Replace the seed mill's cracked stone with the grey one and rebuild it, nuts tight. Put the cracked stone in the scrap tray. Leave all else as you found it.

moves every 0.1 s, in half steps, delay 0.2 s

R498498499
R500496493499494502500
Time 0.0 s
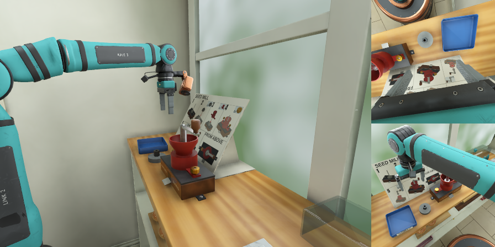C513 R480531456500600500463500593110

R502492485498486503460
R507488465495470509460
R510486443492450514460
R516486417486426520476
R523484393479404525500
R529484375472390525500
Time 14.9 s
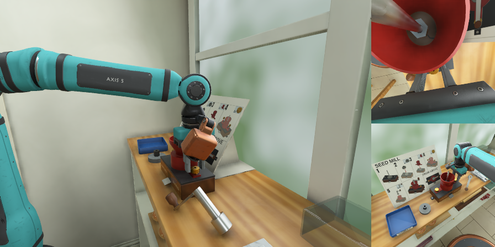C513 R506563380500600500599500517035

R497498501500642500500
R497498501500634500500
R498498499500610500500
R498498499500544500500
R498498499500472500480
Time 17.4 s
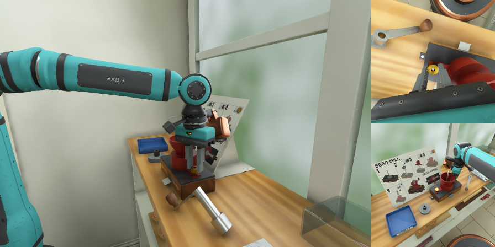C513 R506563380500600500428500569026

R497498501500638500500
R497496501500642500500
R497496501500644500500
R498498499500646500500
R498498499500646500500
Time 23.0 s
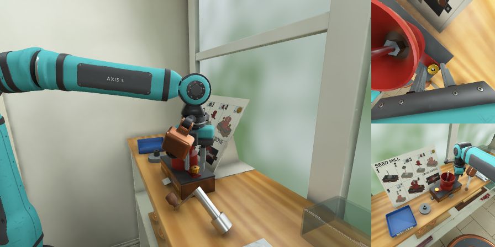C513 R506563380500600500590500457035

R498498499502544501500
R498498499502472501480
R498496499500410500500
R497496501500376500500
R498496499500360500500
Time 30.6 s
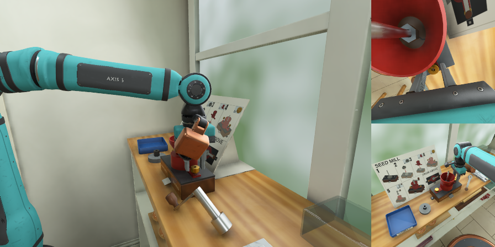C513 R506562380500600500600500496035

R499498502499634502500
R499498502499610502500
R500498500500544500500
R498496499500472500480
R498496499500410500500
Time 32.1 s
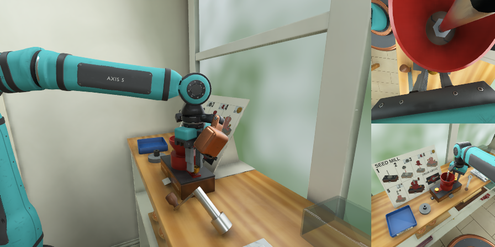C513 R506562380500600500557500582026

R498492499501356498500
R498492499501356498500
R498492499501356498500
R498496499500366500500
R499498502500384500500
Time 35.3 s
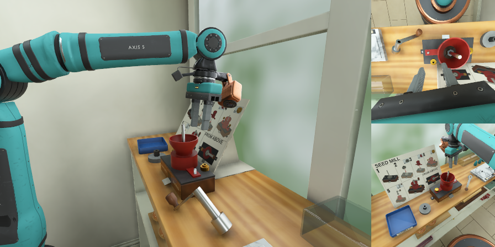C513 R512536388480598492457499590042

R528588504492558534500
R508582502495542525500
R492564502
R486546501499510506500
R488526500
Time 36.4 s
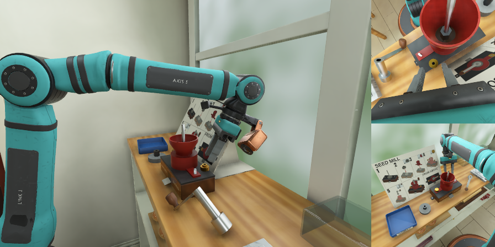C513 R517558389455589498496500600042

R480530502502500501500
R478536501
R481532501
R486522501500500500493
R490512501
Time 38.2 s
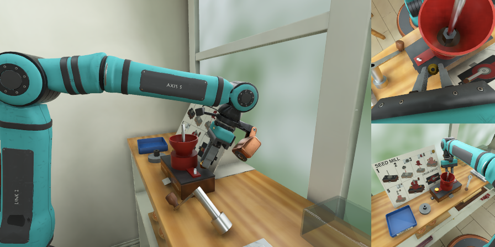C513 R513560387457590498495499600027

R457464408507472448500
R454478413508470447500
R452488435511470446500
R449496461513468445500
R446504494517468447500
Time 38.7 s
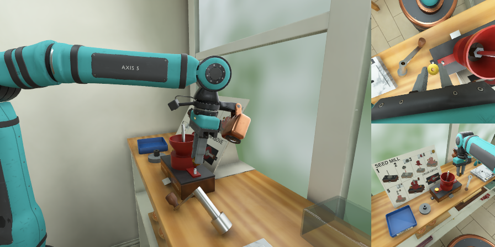C513 R505552369489599499477499597027

R442510520519468448500
R441516546520468449500
R437520568525466450500
R434526589528466452500
R431530606530464453500
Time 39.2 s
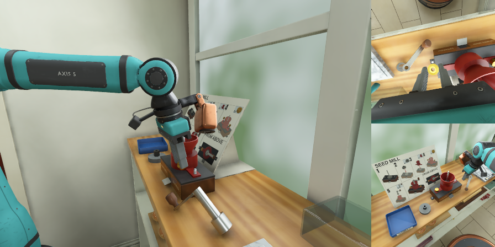C513 R494554370524596513455500589027

R428534620533464455500
R425536632534464457500
R423538640538464459500
R422540642541464461500
R422542638542464464500
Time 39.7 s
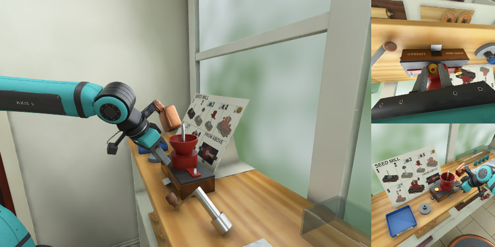C513 R480560394546579541433500575027

R426544628541466469500
R437546609536472474500
R448546585529478482500
R465542556519486488500
R479536532511490493500
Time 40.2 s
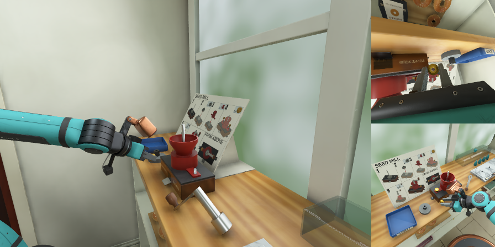C513 R465569420549552570418500557027

hold
R496512507
R499504502502500501500
hold
hold
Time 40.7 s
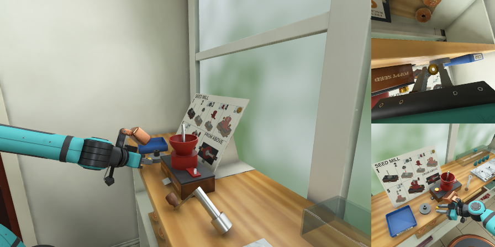C513 R461575425547545576415500553027

R500498500
hold
hold
R502498501
hold
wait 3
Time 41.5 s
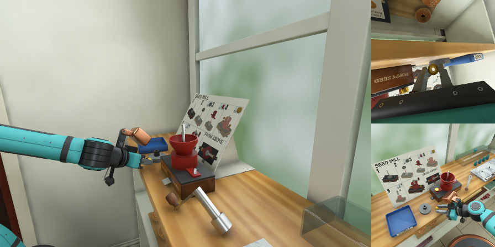C513 R462575425547545576415500553027

R500502500
R500506500
R498510499
R499512497
R499514497
R501512498
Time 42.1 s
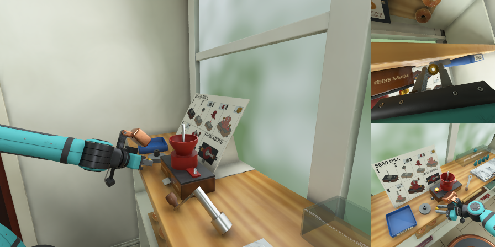C513 R462577425547545576415500553027

R500508500
hold
hold
R498502499500500500516
hold
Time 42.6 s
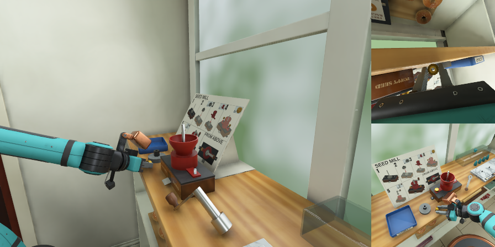C513 R462578425547545576415500553027

hold
R495494493
R489488482
R485480475493498505500
R483476474483498509500
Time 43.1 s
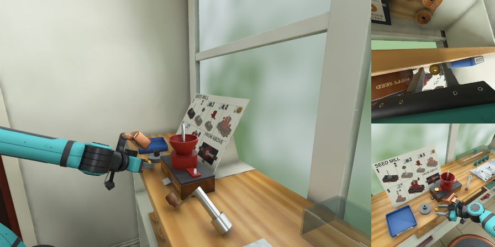C513 R461578424547545576415500553043

R488478481472500516500
R494480490464500523500
R501484498459500527500
R507486504456500528500
R509488508454502527500
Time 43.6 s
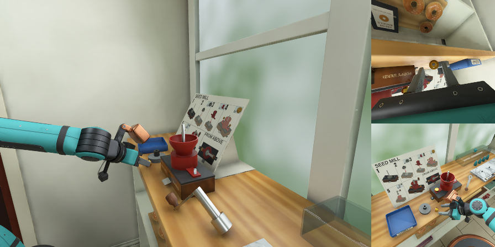C513 R459574421540564566415500552043

R510490510454502527500
R509490512454500527500
R511490513456500528500
R510490515456500528500
R510490515456500528500
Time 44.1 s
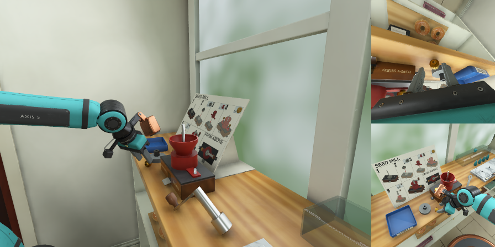C513 R460572423526588541415500553043

R509488517456500528500
R509488517455500529500
R510488515455500529500
R508488514455500529500
R508488514456500528500
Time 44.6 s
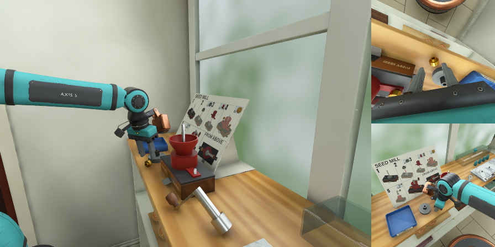C513 R463570426507599511415500553043

R505488515456500528500
R506490513456500528500
R505492512455500529500
R504496509458500529500
R500504504462500526500
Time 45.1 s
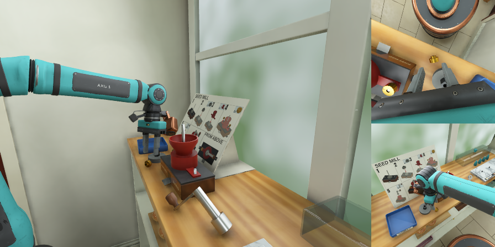C513 R464568429488597479415501553043

R498512499471500518500
R495518493482500511500
R493514492
hold
hold
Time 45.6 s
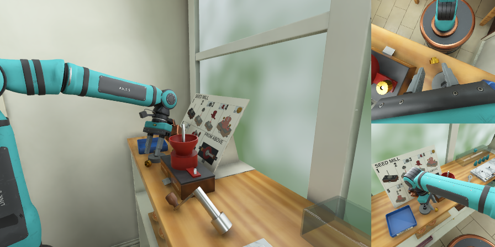C513 R464571429476589461415501553043

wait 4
R498500496
hold
hold
hold
R494506499
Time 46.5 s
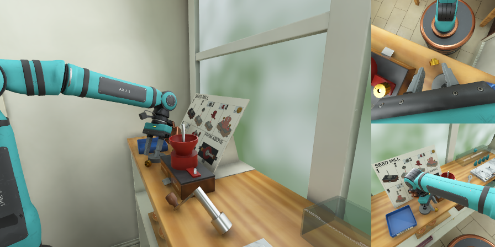C513 R464571429476589461415500553043

R489516496500502500500
R485528489
R486534485
R489532487
R491524488500500500493
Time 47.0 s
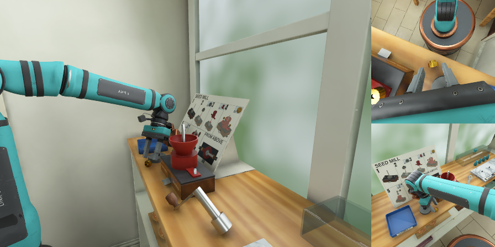C513 R462575428476589461416500554043

hold
R496504495500500500479
hold
hold
hold
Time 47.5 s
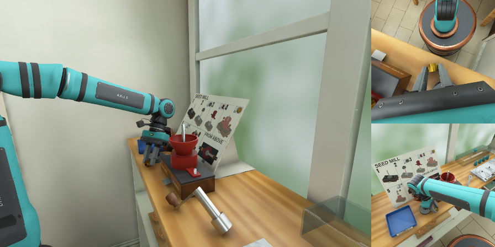C513 R461579426476589461416500554027

hold
R498488499503500499500
R498478499506500497500
R501470498518500489500
R501472498530500480500
R499478497538500474500
R499482497545502471500
R500488500545502471500
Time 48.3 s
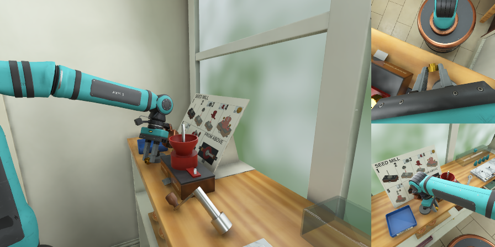C513 R462575426481594471416500554026

R502490501546500469500
R502494501546500469500
R500494500546500469500
R501494498548500470500
R501494498546500469500
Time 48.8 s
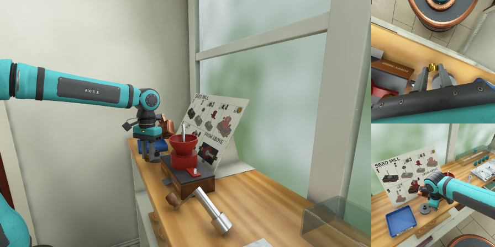C513 R462573427502600502416500554026

R501492498546500469500
R500492500546502469500
R501494498546502469500
R499494497546502469500
R499494497546500469500
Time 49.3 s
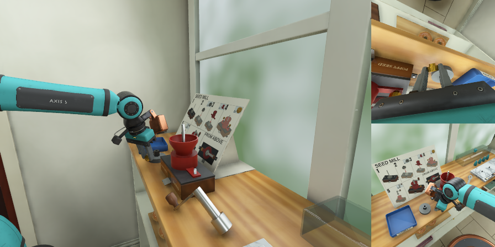C513 R462572427522591534416500554026

R499494497546500469500
R499496497546500469500
R500500496546502469500
R499504495545502471500
R500512493541502473500
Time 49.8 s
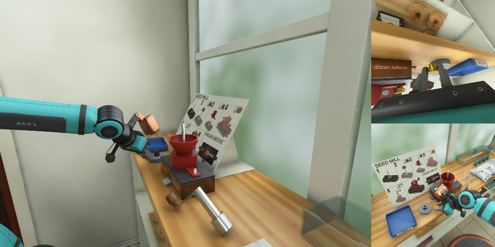C513 R462571427539569561416500554026

R500518493530502480500
R500522496519502488500
R501516498
hold
hold
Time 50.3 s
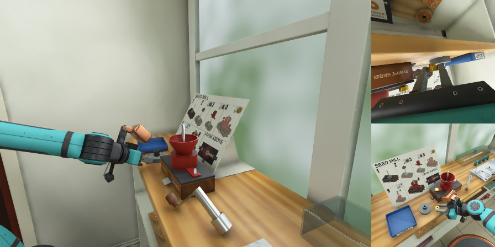C513 R462574426548546574416500555026

hold
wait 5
R501502503
R501506503
R502510501
R500512500
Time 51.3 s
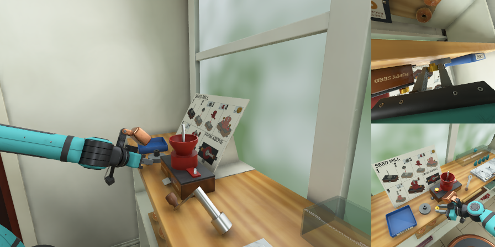C513 R462576426549546574416500555026

R500514500
R500512500
hold
hold
hold
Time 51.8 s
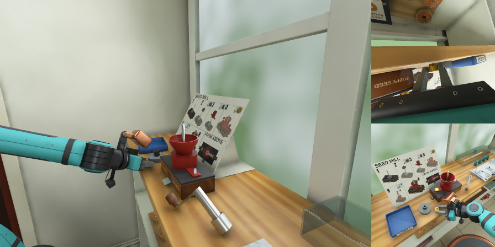C513 R462578426549546575416500555026

R498500499500500500516
hold
hold
R500498500
hold
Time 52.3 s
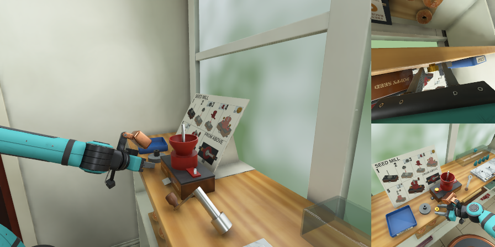C513 R462578426549546575416500555042

R497494494
R489488482
R482474471497502501500
R479458465494504503500
R488444477486510508500
R504434498479516516500
R520430521475520520497
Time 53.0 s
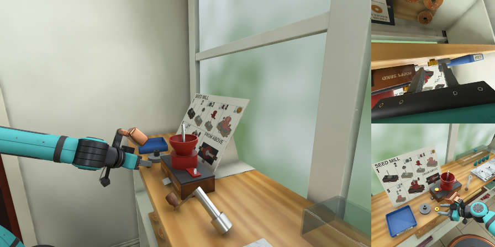C513 R459573421549549572417500556042

R533432538474524522500
R543434550474524522500
R547436558474526522500
R558434568472530528500
R563432574469534533500
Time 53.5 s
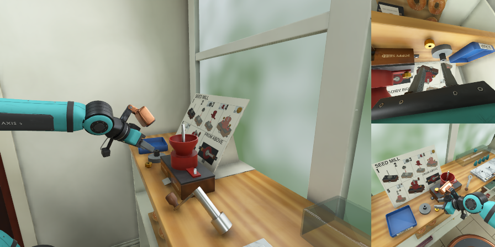C513 R465559428550568553427500568039

R568436570469536537500
R566444554467536541500
R562456529470536543500
R556470500472534544500
R549492459476534546500
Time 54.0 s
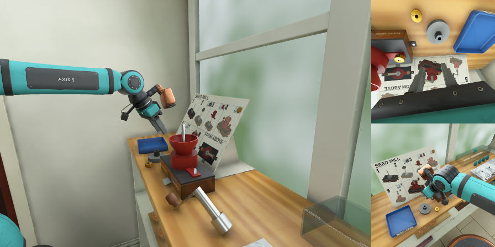C513 R478547441538589524446500584039

R543512426477532547500
R538536399480530546500
R532556394484528544500
R522572411487522534500
R514576436491514523500
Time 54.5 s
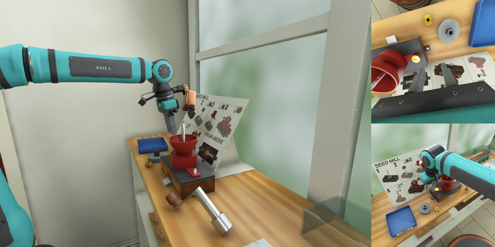C513 R488550428510599504467500594039

R505566464
R499548481
R497526494
hold
hold
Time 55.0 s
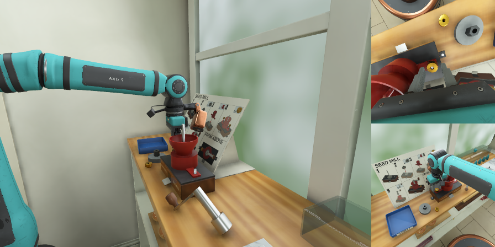C513 R490563420500600500472501596039

R498500499
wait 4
R497498498
hold
hold
hold
R498498499500500500476
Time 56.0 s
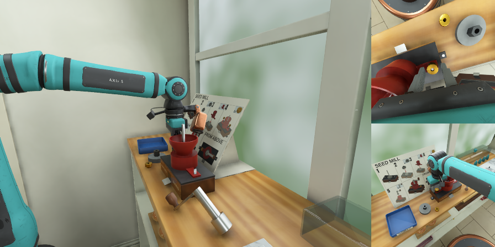C513 R490563420500600499472501596039

R498496496
R498496496502496501500
R497494498502468501500
R497494498502434501500
R497494498500398500500
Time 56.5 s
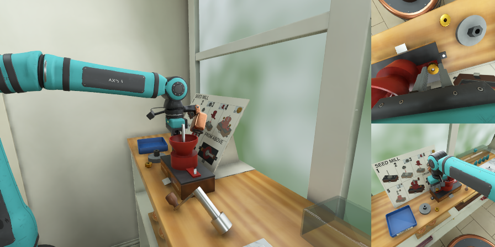C513 R490563419500600500468500595027

R497494498500376500500
R497494498500362500500
R497494498499358502500
R498494496499356502500
R498494496499354502500
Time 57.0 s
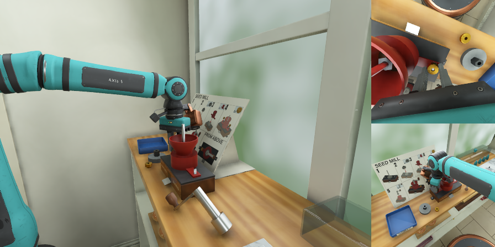C513 R490563419501600500408501539027

R498494496499354502500
R498494496499354502500
R498494496499354502500
R499494497499354502500
R499494497499354502500
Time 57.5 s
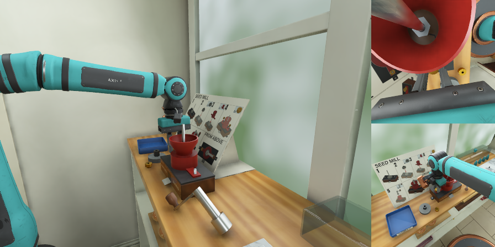C513 R490563419501600500419501441027

R499494497499358502500
R499496497499368502500
R499496497500392500500
R499496497498456499500
R499496497498526499510
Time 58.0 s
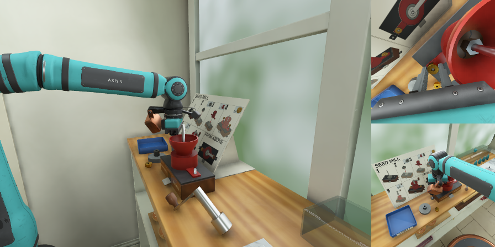C513 R489563419500600500503500400027

R501496498498586499508
R499496497500620500500
R498498499500636500500
R498498499500642500500
R498498499500644500500
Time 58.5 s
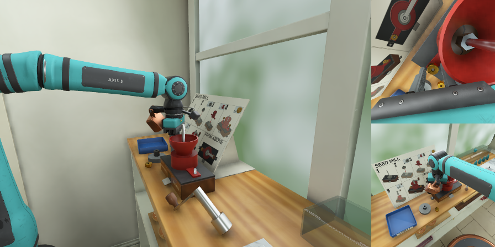C513 R490563419500600500454500411037

R498498499500644500500
R498496499499644497500
R498496499499644497500
R498498499499644497500
R498498499500644500500
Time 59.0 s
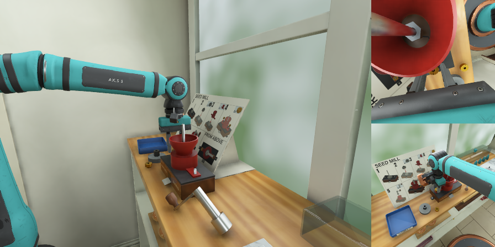C513 R490563419500600499400500494035

R498498499500644500500
R498498499500642500500
R497498501501630498500
R497498501499608497500
R498498499498544499500
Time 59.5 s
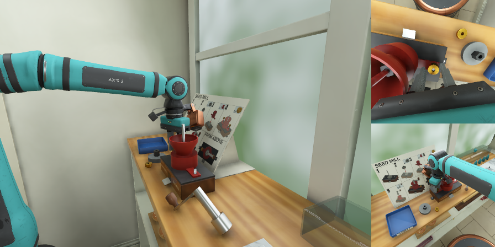C513 R490563419500600500443500582035

R498498499500474500480
R498498499500412500500
R498498499500378500500
R498498499500362500500
R498498499500358500500
